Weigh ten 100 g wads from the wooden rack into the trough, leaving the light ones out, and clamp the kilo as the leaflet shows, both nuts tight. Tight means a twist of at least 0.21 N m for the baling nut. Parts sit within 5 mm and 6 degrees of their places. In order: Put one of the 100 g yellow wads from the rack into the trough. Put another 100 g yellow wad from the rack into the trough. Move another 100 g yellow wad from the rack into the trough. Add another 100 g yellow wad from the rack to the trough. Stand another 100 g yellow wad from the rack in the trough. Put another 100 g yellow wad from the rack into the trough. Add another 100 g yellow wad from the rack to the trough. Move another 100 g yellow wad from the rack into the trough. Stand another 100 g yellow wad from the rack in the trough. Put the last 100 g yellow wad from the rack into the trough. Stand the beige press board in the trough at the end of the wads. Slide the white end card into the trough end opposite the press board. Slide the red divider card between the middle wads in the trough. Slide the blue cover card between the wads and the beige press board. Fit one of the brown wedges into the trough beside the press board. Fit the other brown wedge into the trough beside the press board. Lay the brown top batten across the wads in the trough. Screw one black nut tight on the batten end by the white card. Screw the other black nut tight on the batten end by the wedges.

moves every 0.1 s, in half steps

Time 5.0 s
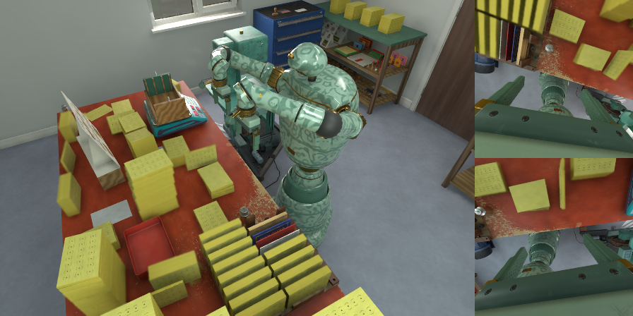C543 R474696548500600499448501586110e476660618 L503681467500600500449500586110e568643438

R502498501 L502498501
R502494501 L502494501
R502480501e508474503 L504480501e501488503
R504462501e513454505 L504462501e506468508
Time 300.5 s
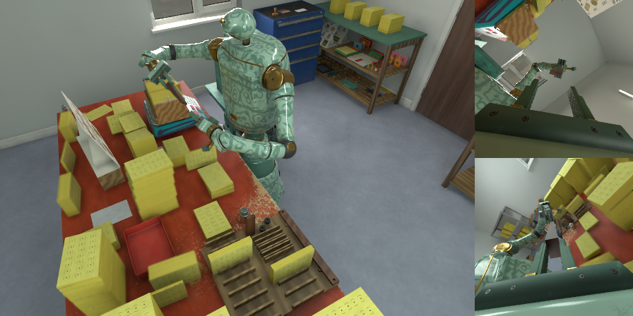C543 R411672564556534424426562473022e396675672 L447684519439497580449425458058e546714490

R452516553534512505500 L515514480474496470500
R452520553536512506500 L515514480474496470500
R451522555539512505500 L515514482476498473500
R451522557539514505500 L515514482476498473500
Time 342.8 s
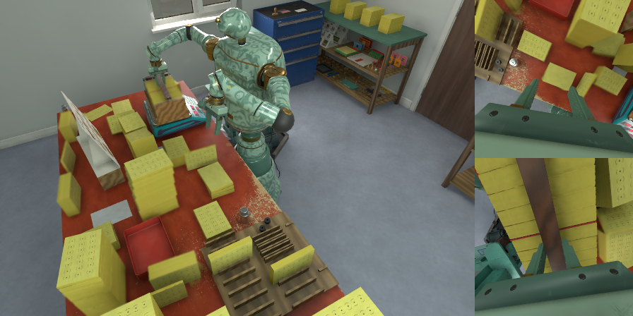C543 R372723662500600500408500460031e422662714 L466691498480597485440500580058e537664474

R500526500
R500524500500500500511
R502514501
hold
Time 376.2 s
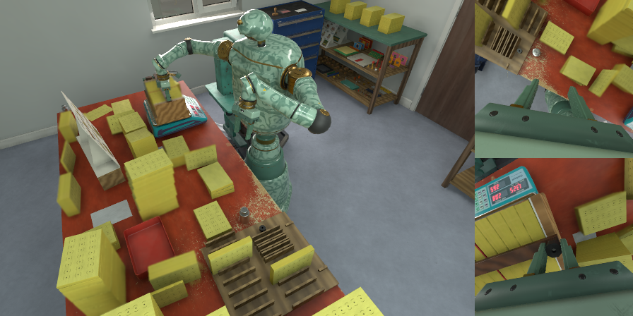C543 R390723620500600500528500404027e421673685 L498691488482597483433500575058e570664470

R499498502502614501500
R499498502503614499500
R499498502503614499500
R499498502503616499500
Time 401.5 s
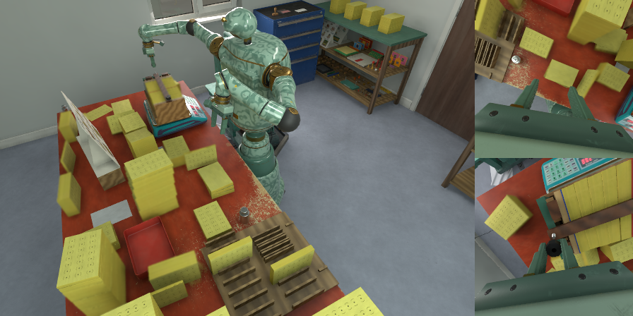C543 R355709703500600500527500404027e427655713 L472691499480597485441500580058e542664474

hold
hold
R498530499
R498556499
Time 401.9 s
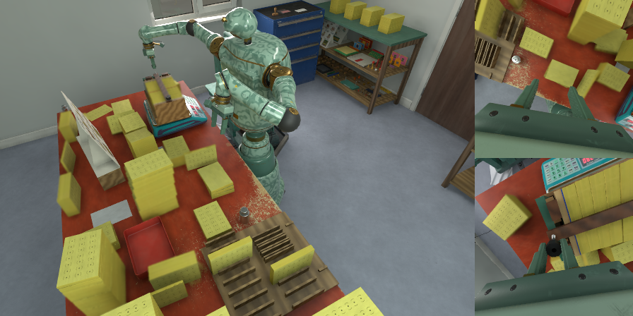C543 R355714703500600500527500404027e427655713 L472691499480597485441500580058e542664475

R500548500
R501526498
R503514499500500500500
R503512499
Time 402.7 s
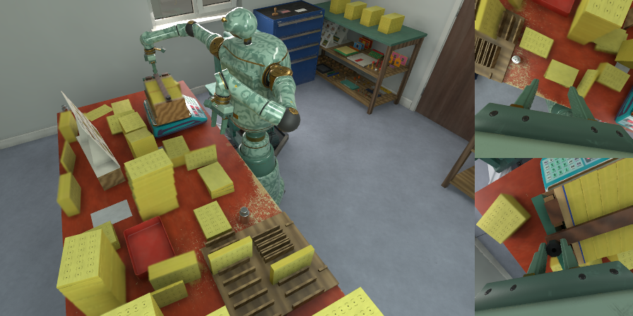C543 R355720703500600500527500404027e426657713 L472691499480597485441500580058e542664475

R501514498500506500500
R501512498500546500500
R501504498498588499500
R501502496500606500500
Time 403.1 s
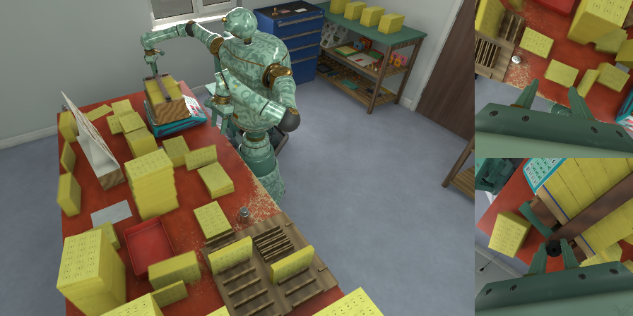C543 R355722703500600500484501401027e426657713 L472691499480597485441500580058e542664475

R501502496500610500500
R499502496500612500500
R499502496500612500500
R499502497500612500500
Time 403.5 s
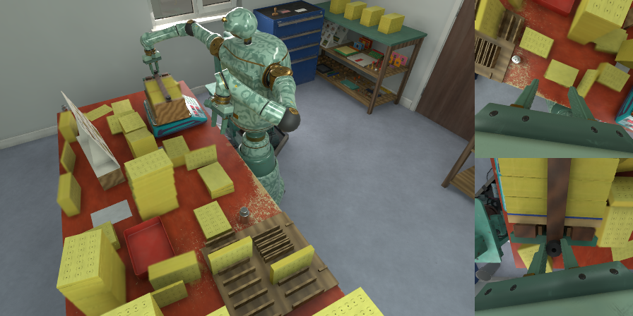C543 R355722703501600500417501445027e425656712 L472691499480597485441500581058e542664474

R499502497500612500500
R499502497502612501500e500502500
R499502497502612501500
R499502497502612501500
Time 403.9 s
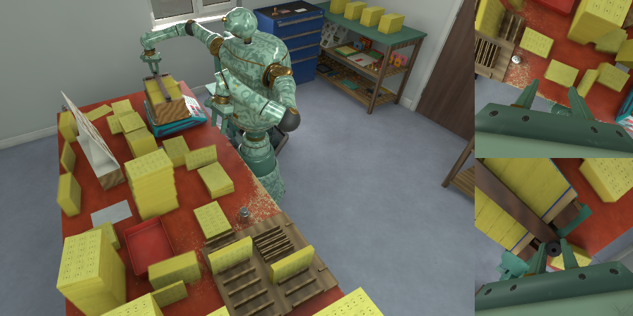C543 R354722703500600500401500514027e425655712 L472691499480597485441500580058e542664475

R499502497502612501500
R499502497502612501500
R498502499502612501500
R498502499502610501500
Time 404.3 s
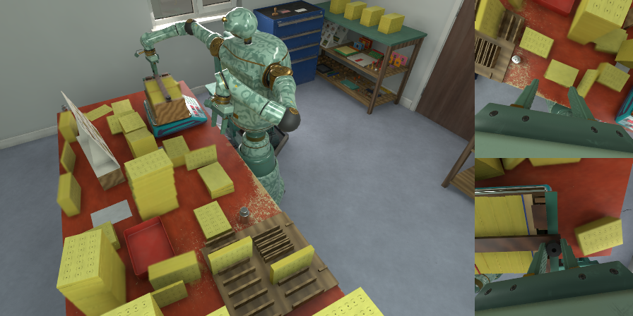C543 R354722703500600500452500588027e425654712 L472691499480597485441500580058e542664475

R500504500502612501500
R500504500502612501500
R500504500503612499500
R500502500503612499500
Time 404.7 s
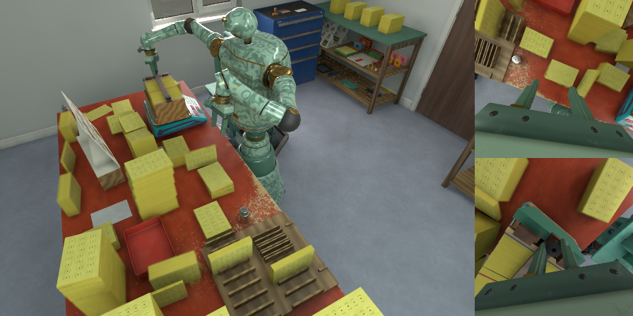C543 R354722703500600500533500594027e424652711 L472691499480597485441500580058e542664475

R500504500503612499500
R500504500503612499500e497498497
R500504500503612499500
R503504499503612499500
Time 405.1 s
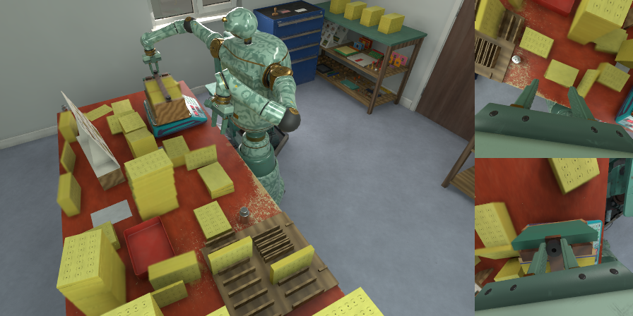C543 R354722703500600500592500539027e424650710 L472691499480597485441500580058e542664475

R503504499501612498500
R503504499501610498500
R503504499501604498500
R503504499501566498500
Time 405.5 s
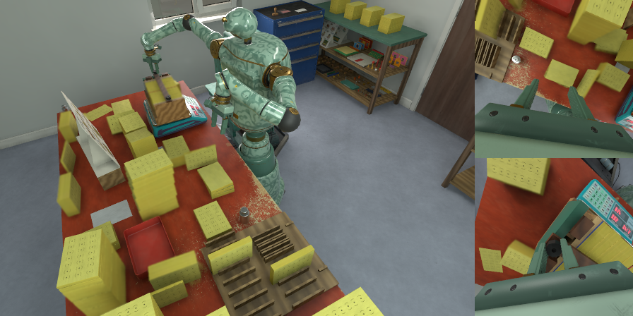C543 R354722703500600500596500471027e423646709 L472691499480597485441500580058e542664475

R503504499501524498500
hold
hold
R500500500500500500500
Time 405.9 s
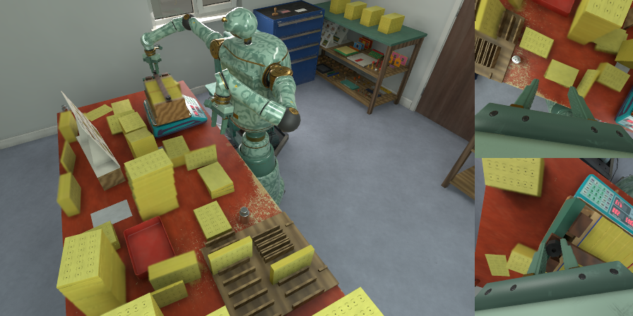C543 R354722703500600500592500461027e423645708 L472691499480597485441500580058e542664475

hold
hold
hold
hold
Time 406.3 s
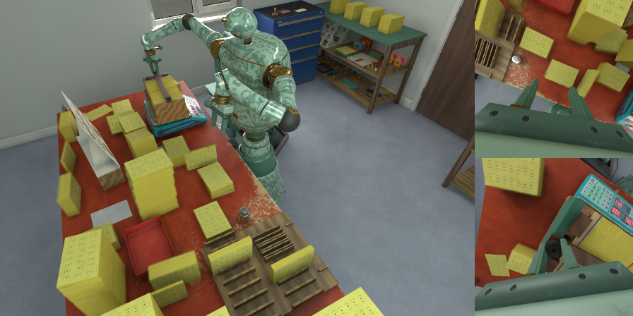C543 R354722703500600500592500461027e423645708 L472691499480597485441500580058e542664475

hold
hold
hold
R500500500500500500511
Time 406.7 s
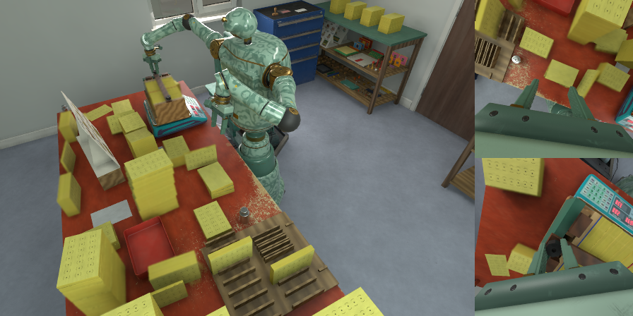C543 R354722703500600500592500461029e423645708 L472691499480597485441500580058e542664475

hold
hold
hold
R502498501500490500500
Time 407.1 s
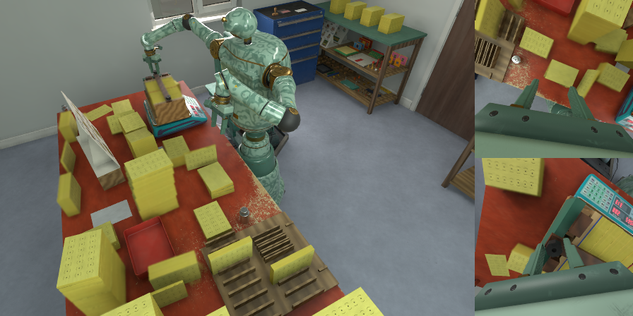C543 R354722703500600500592500462038e423645708 L472691499480597485441500580058e542664475

R502500501501448498500
R502502501501408498500
R500502500500390500500
R500500500500386500500
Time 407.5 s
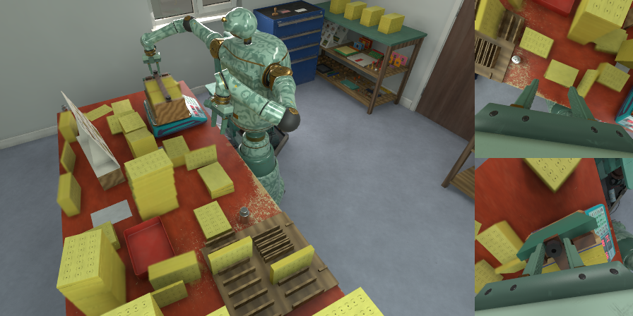C543 R354722703500600501596500528038e424648710 L472691499480597485441500580058e542664475

R503500499500386500500
R502500501500386500500
R500498500500386500500
R500498500500386500500
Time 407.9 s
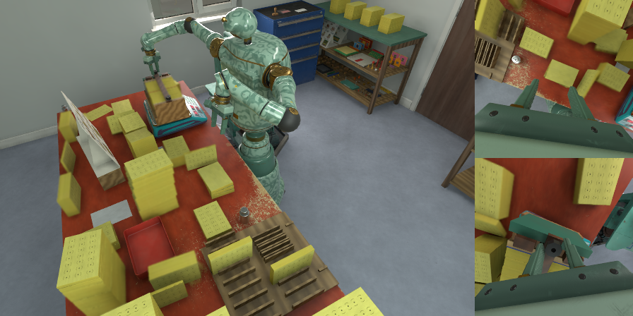C543 R354722703500600500542500591038e425651711 L472691499480597485441500580058e542664475

R500500500500386500500
R500500500500386500500
R500500500500386500500
R500498500500386500500
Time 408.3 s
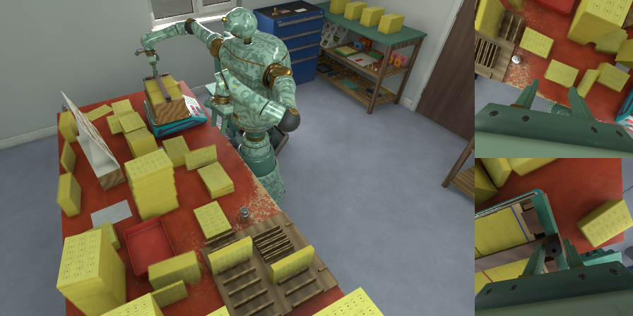C543 R354722703499600500459500591038e425653712 L472691499480597485441500580058e542664475

R502498501500386500500
R501500498500386500500
R501500498502386501500
R500498500502386501500
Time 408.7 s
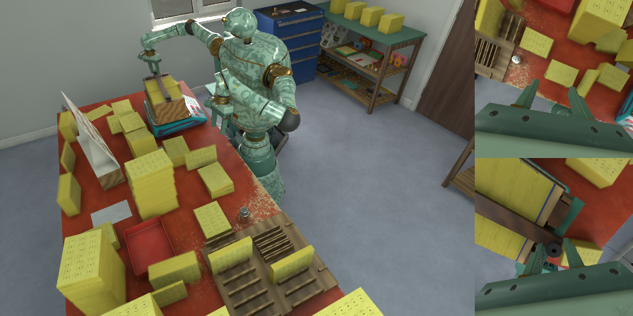C543 R354722703499600500408500539038e425654712 L472691499480597485441500580058e542664475

R502498501500386500500
R502500501500386500500
R500500500500386500500
R500498500500386500500
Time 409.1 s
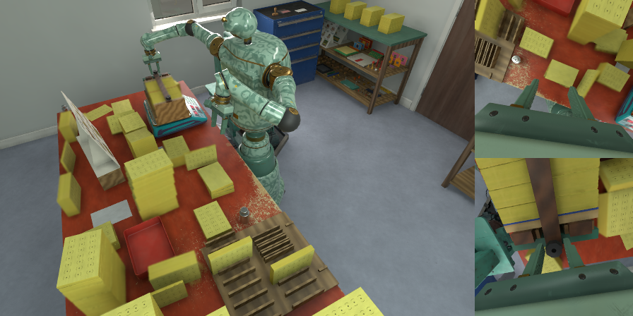C543 R355722703500600500411500455038e425655712 L472691499480597485441500580058e542664475

R500498500500388500500
R503500499500398500500
R501500498500438500500
R500498500500478500462
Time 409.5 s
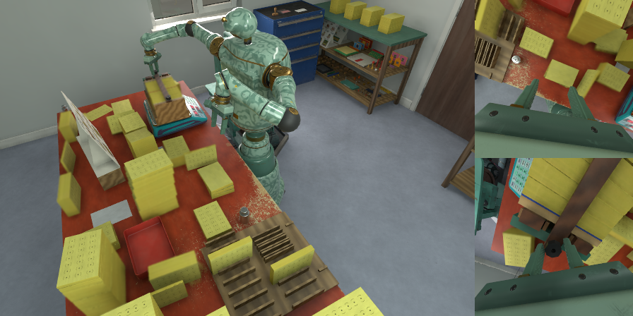C543 R354722703500600500460500408035e425656712 L472691499480597485441500580058e542664475

hold
hold
hold
R501498498500512500500
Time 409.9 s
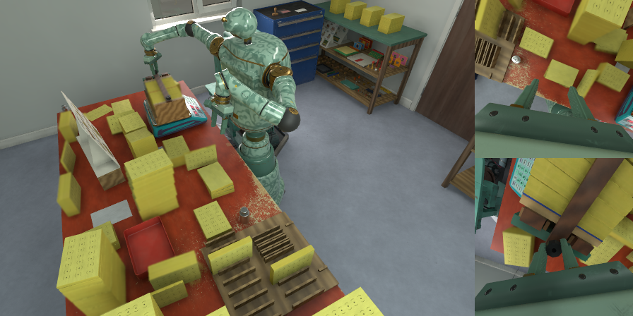C543 R355722703501600500460500408027e425656712 L472691499480597485441500581058e542664475

R501498498500552500500
R500498500499594502500
R500500500499612502500
R500500500500614500500e502502501
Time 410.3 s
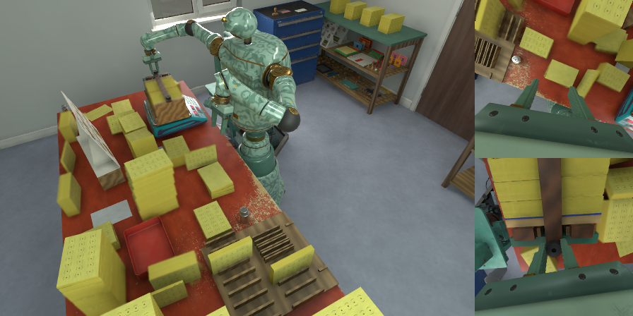C543 R355722703500600500411500454027e425655712 L472691499480597485441500580058e542664475

R500498500500614500500
R500498500499614502500
R500500500500614500500
R500500500500614500500
